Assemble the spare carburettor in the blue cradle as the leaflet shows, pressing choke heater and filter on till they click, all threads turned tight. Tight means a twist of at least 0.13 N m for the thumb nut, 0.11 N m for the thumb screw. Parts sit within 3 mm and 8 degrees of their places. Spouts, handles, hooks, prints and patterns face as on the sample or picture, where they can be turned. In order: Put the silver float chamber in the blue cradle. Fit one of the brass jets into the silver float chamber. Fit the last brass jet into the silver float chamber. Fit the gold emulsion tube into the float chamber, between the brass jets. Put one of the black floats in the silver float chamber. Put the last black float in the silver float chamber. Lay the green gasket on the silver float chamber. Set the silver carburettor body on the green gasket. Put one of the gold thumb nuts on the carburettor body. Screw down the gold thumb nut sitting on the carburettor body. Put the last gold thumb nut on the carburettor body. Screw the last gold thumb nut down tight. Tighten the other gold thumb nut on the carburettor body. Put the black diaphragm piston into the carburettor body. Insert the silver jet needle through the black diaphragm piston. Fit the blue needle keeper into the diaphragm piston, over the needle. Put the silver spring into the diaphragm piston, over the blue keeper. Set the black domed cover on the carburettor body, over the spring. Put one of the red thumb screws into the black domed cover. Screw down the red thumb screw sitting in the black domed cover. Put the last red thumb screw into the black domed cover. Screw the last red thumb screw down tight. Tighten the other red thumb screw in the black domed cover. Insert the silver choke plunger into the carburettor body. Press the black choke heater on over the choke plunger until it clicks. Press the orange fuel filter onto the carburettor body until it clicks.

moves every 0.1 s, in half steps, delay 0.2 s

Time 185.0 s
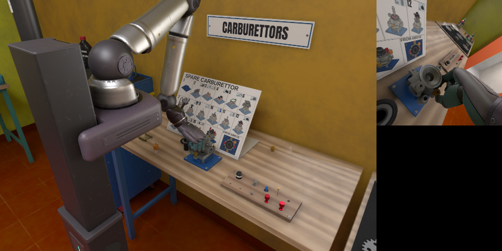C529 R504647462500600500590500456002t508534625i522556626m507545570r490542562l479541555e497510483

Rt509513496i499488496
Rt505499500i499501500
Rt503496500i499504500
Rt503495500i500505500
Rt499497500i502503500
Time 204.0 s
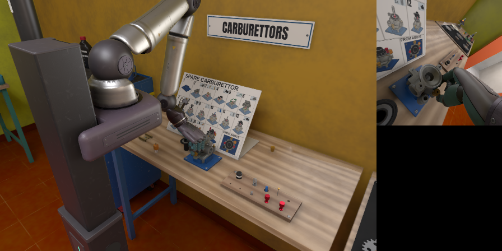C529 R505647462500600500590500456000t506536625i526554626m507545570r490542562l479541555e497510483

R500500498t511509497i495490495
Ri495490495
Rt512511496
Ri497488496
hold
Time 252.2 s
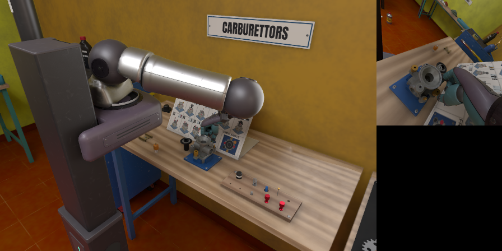C529 R519646481500600500410500544000t504539624i525555625m507544573r490540566l479540559e530560392

Ri496493497
Rt511507497i496492496
Rt511508497i495491496
Rt511509497
Rt511510497i497490496
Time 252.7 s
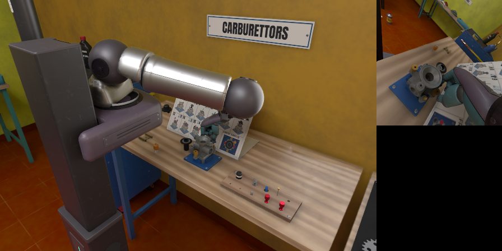C529 R519646481500600500410500544000t507536624i521558626m507544573r490540566l479540559e530560392

Rt511511496
hold
Rt505496500i499504500
Rt504494500i499506500
Rt502495500i500506500
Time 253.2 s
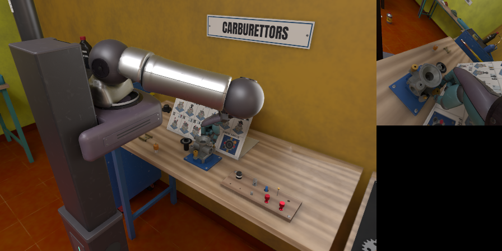C529 R519646481500600500410500544004t513533624i516560625m507544573r490540566l479540559e530560392

Rt495498500i505503500
Rt489502500i510498500
Rt487506500i512494500
Rt491508500i508493500
Rt499509500i501492499
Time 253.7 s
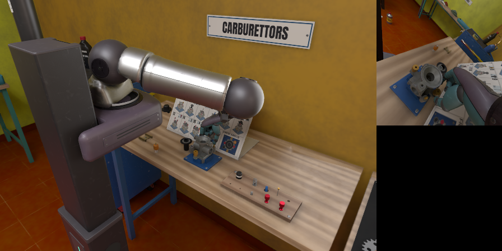C529 R519646480500600500410500544008t505530624i526562626m507544573r490540566l479540559e530560392

Rt506511499i495489497
Rt510512498i493487496
Rt511506499i496492498
hold
Rt511505499i497492497
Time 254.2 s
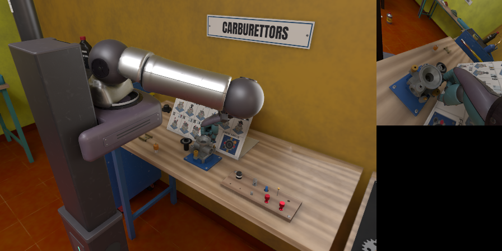C529 R519646481500600500410500544000t504539624i525556625m507544573r490540566l479540559e530560392

Ri495492496
Rt511507498
Rt511508497i495491496
Rt511509496i496490496
Rt511510496
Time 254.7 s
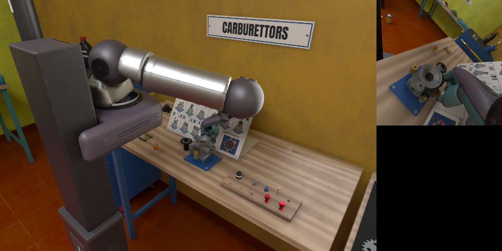C529 R519646481500600500410500544000t508536624i520558626m507544573r490540566l479540559e530560392

hold
Rt505498500i498503500
Rt505495500i499506500
Rt503495500i499506500
Rt498497500i503504500
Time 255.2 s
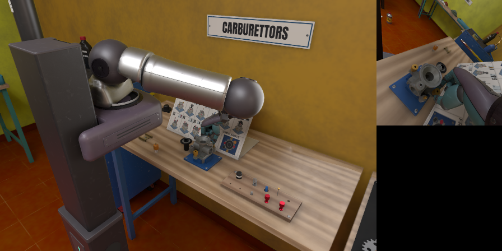C529 R519646480500600500410500544007t514531624i515562625m507544573r490540566l479540559e530560392

Rt491500500i509500500
Rt487505500i512496500
Rt488507500i510493500
Rt496508500i504492500
Rt504510499i497490498
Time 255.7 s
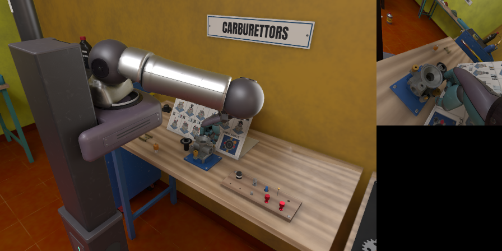C529 R519646480500600500410500544006t502532624i528561626m507544573r490540566l479540559e530560392

Rt510512499i494487497
Rt511507499i495491497
hold
Rt510506499i496493497
Rt510507498
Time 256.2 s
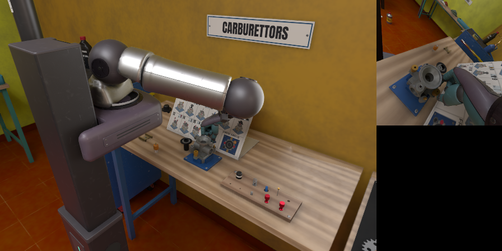C529 R519646481500600500410500544000t505538624i525556626m507544573r490540566l479540559e530560392

Rt511508498i495492496
Rt511508497i495491496
Rt512509497
Rt511510496i497490496
hold
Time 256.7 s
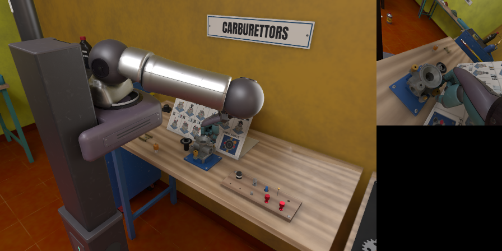C529 R519646481500600500410500544001t509535624i519559626m507544573r490540566l479540559e530560392

Rt505498500i497502500
Rt504496500i499504500
Rt503495500i499506500
Rt500496500i501504500
Rt493499500i506502500
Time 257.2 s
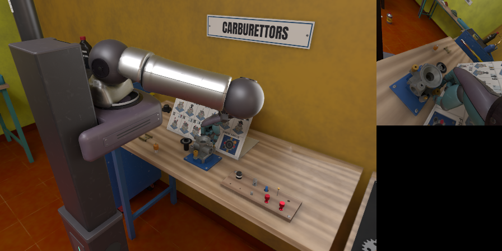C529 R519646480500600500410500544007t515530624i515562626m507544573r490540566l479540559e530560392

Rt488503500i511497500
Rt487507500i512494500
Rt493508500i507493500
Rt501509500i500491499
Rt508511499i495488497
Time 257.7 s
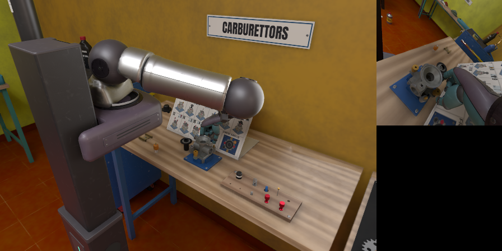C529 R519646480500600500410500544003t501534624i529560626m507544573r490540566l479540559e530560392

Rt510511498i494487496
Rt511506499i496493497
Ri496493497
Rt511506499i496493497
Rt511507498i495492496
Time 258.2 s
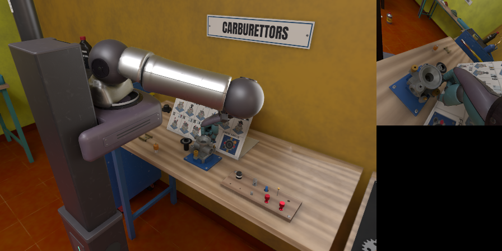C529 R519646481500600500410500544000t505538624i525556625m507544573r490540566l479540559e530560392

Rt511507497i495491496
Rt511508497i495491496
Rt511510496
Rt510511496
Rt509512496i500489496
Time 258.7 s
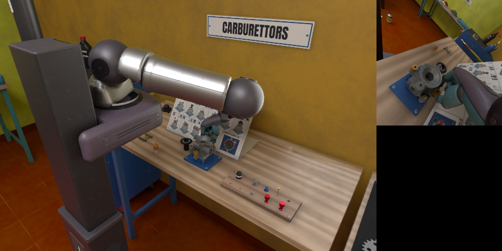C529 R519646481500600500410500544002t510534624i517559625m507544573r490540566l479540559e530560392

Rt504497500i498503500
R497500497t504494500i499506500
Rt502495500
Rt496497500i504503500
Rt490501500i510499500
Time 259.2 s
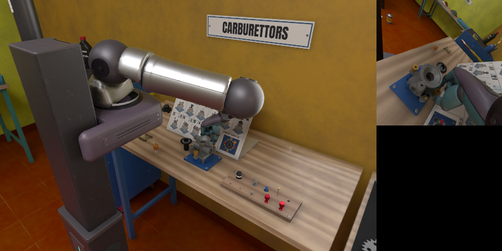C529 R519646480500600500410500544010t515529624i516564625m507544573r490540566l479540559e530560392

Rt487505500i512495500
Rt490508500i509493500
Rt497509500i502492499
Rt506511500i497489498
Rt510512498i494487496
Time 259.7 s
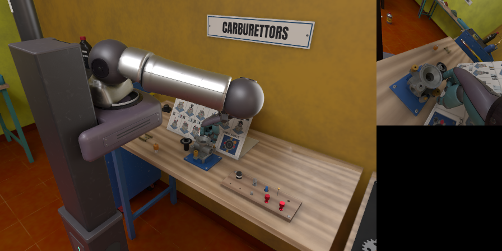C529 R519646481500600500410500544001t501535624i529559626m507544573r490540566l479540559e530560392

Rt511506499i495492497
hold
Rt511505499i496493497
Rt511506498i496492497
Ri495492496
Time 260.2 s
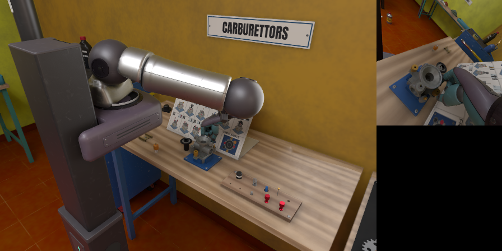C529 R519646481500600500410500544000t505538624i525556625m507544573r490540566l479540559e530560392

Rt511508497i495491496
Rt511509497i496490496
Rt511510496i497490496
hold
Rt505498500i498502500
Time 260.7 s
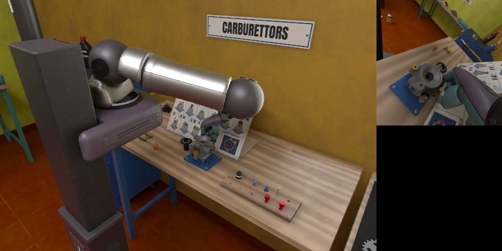C529 R519646481500600500410500544002t511534624i517559625m507544573r490540566l479540559e530560392

Rt503495500i499505500
Rt503495500i499506500
Rt499497500i502504500
Rt492500500i508501500
Rt487504500i512496500
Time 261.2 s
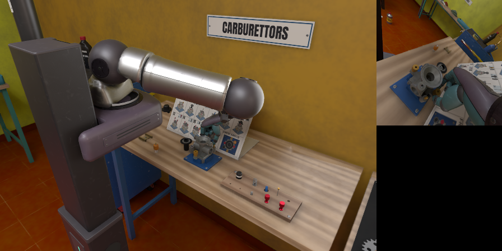C529 R519646480500600500410500544011t515529624i516565625m507544573r490540566l479540559e530560392

Rt487507500i511493500
Rt494508500i505493500
Rt503509500i498491499
Rt509511499i494488497
Rt510511498i494488496
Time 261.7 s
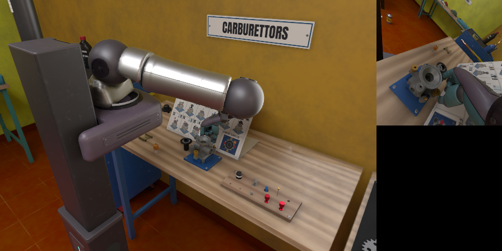C529 R519646481500600500410500544001t501536624i529559626m507544573r490540566l479540559e530560392

Rt510506499i496492497
Rt511505499i497492497
Ri496492497
Rt511507498i496492496
Rt511508497i495491496
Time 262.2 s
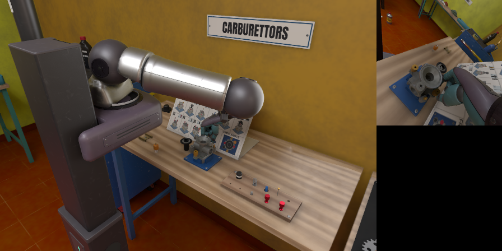C529 R519646481500600500410500544000t506538624i524556626m507544573r490540566l479540559e530560392

Rt512509497
Ri496490496
Rt511511496
hold
Rt504496500i499504500
